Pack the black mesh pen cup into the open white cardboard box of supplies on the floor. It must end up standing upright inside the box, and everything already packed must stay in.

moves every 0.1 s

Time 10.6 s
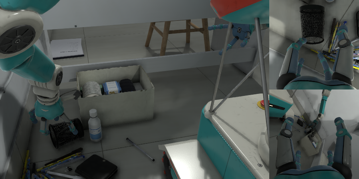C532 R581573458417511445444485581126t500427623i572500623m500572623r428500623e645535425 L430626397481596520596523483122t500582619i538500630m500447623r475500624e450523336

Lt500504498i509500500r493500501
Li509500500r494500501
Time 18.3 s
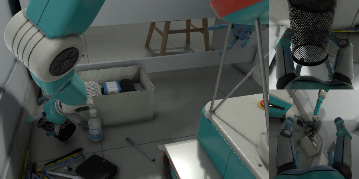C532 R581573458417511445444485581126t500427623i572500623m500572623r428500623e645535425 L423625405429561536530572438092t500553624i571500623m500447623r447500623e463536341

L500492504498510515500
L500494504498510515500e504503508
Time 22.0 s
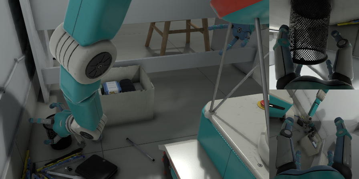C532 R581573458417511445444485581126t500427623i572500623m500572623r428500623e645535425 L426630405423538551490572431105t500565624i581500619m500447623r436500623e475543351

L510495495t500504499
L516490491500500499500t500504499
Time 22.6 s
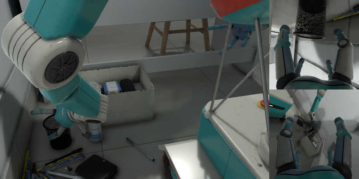C532 R581573458417511445444485581126t500427623i572500623m500572623r428500623e645535425 L432618402427550547498567426111t500571623i581500619m500447623r436500623e464536335

L501474502490502486500t500502500e467471488
L500483504490502484500t500504499
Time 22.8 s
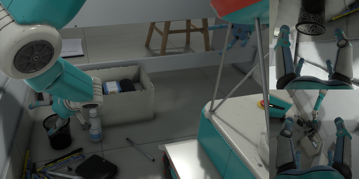C532 R581573458417511445444485581126t500427623i572500623m500572623r428500623e645535425 L432614402434561544503561421112t500572623i581500619m500447623r436500623e457529332

L500492505489502484500
L499496505489502484500t500504499
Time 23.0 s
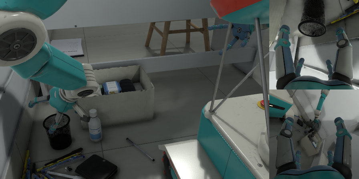C532 R581573458417511445444485581126t500427623i572500623m500572623r428500623e645535425 L433613403442572539509553416115t500575622i581500619m500447623r436500623e452524332

L499496505489501484500t500502499
L499497505489501484500
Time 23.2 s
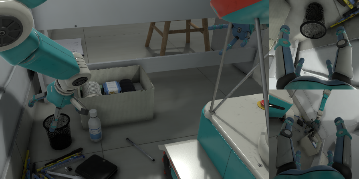C532 R581573458417511445444485581126t500427623i572500623m500572623r428500623e645535425 L432613404451581533515545412116t500576622i581500619m500447623r436500623e448520335

L498498505488501484500t500501499
L497497505488501483500
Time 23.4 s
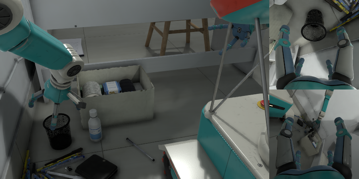C532 R581573458417511445444485581126t500427623i572500623m500572623r428500623e645535425 L432613405462588526519535408117t500577621i581500619m500447623r436500623e444516339

L498497504488501483500
L499501503489502484500
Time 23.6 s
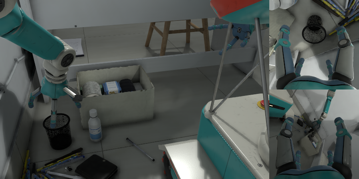C532 R581573458417511445444485581126t500427623i572500623m500572623r428500623e645535425 L432613406473594519521525406117t500577621i581500619m500447623r436500623e441511344

L499505502489502484500
L499508501489501484500
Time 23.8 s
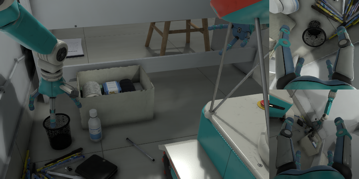C532 R581573458417511445444485581126t500427623i572500623m500572623r428500623e645535425 L431614406484598512522515404117t500577621i581500619m500447623r436500623e440510349

L500508501489501485500
L501507501491501488500
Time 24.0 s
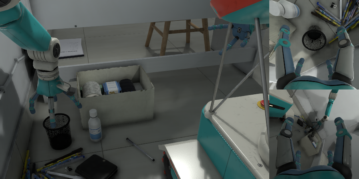C532 R581573458417511445444485581126t500427623i572500623m500572623r428500623e645535425 L431616406494600504523505403117t500577621i581500619m500447623r436500623e440510354

L501504501494501491500
L501502500e502502508
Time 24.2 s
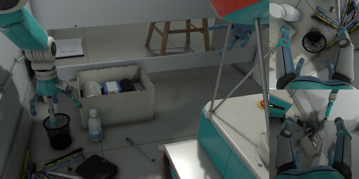C532 R581573458417511445444485581126t500427623i572500623m500572623r428500623e645535425 L432618406500600500523501403117t500577621i581500619m500447623r436500623e441512356

hold
hold
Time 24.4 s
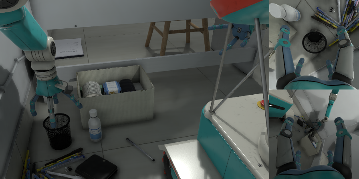C532 R581573458417511445444485581126t500427623i572500623m500572623r428500623e645535425 L432618406500600500523500403117t500577621i581500619m500447623r436500623e441511358

hold
Lt500496501i497500501m500508500
Lt500487505m500505501
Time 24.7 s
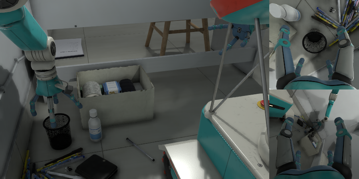C532 R581573458417511445444485581126t500427623i572500623m500572623r428500623e645535425 L432618406500600500523500403115t500577621i580500620m500448624r436500623e441511357

Lt500487505m500503502
Lt500487505i497500501m500503502
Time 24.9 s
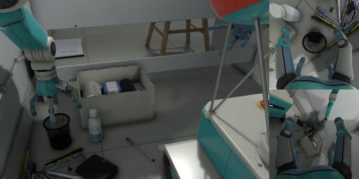C532 R581573458417511445444485581126t500427623i572500623m500572623r428500623e645535425 L432618406499600500523500403103t500568625i578500620m500451624r436500623e441511357

Lt500487503i497500501
Lt500487503i497500501m500503501
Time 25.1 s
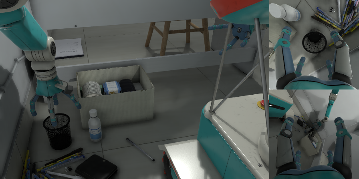C532 R581573458417511445444485581126t500427623i572500623m500572623r428500623e645535425 L432618406499600500523500403095t500561627i576500621m500453625r436500623e441511357

Lt500487502i497500501m500503501
Lt500487501i497500501m500503501
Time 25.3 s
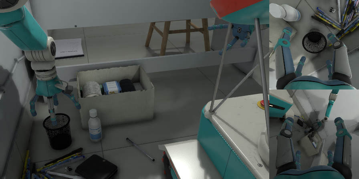C532 R581573458417511445444485581126t500427623i572500623m500572623r428500623e645535425 L432618406499600500523500403085t500553628i575500621m500454626r436500623e441511357

Lt500486501i497500501m500503501
Lt500487500i497500501m500503501
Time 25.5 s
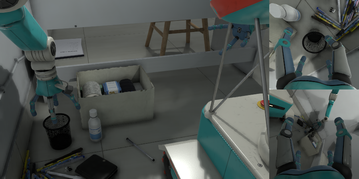C532 R581573458417511445444485581126t500427623i572500623m500572623r428500623e645535425 L432618406499600500523500403075t500544629i573500622m500456626r436500623e441511357

Lt500487499m500503501
Lt500487499i498500500m500503501
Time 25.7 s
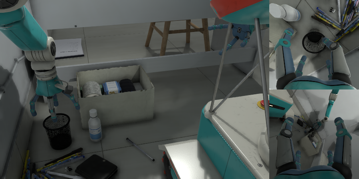C532 R581573458417511445444485581126t500427623i572500623m500572623r428500623e645535425 L432618406499600500523500403066t500536629i572500622m500457627r436500623e441511357

L500499500t500474496i494500501m500513501
L499502499500499499500t500474495i494500501m500514501
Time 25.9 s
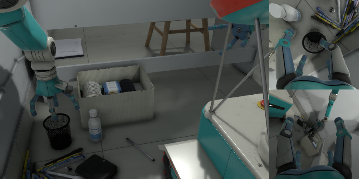C532 R581573458417511445444485581126t500427623i572500623m500572623r428500623e645535425 L432618406499600500523500403053t500527628i570500623m500460628r436500623e441511357

L498506499i495500500m500514500
L498507500i497500500m500515499
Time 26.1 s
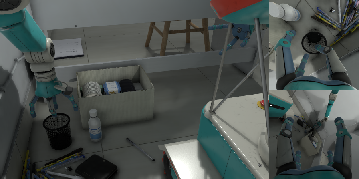C532 R581573458417511445444485581126t500427623i572500623m500572623r428500623e645535425 L431619406500600500524500403027t500510624i566500623m500469628r436500623e442513358

L498506501m500516498
L498503500m500516497
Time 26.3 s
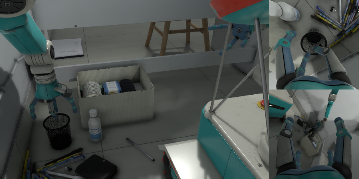C532 R581573458417511445444485581126t500427623i572500623m500572623r428500623e645535425 L431621406500600500524500403016t500507624i565500623m500477627r436500623e443514359

Lm500516496
hold
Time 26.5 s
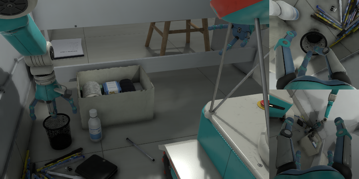C532 R581573458417511445444485581126t500427623i572500623m500572623r428500623e645535425 L430621406500600500524500403007t500507623i565500623m500486626r436500623e443514359

hold
L500506500
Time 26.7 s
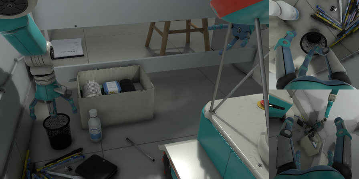C532 R581573458417511445444485581126t500427623i572500623m500572623r428500623e645535425 L430621406500600500524500403001t500507623i565500623m500492624r436500623e443514359

L500514500499501500500
L500519500
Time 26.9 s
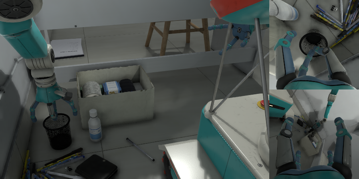C532 R581573458417511445444485581126t500427623i572500623m500572623r428500623e645535425 L430625406500600500523500403000t500507623i565500623m500493624r436500623e446517360

L500519500500500500500
L500517500
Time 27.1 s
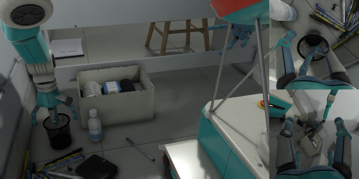C532 R581573458417511445444485581126t500427623i572500623m500572623r428500623e645535425 L430629406501600499523499403000t500507623i565500623m500493624r436500623e449521363

L500513501
L500507500
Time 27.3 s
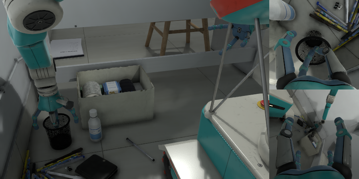C532 R581573458417511445444485581126t500427623i572500623m500572623r428500623e645535425 L430632406501600499523499403000t500507623i565500623m500493624r436500623e452524365

hold
hold
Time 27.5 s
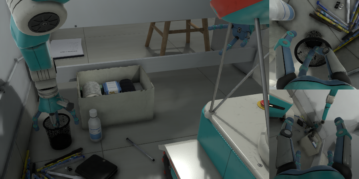C532 R581573458417511445444485581126t500427623i572500623m500572623r428500623e645535425 L430633406501600499523499403000t500507623i565500623m500493624r436500623e453524365

hold
Li491500502r509500502
hold
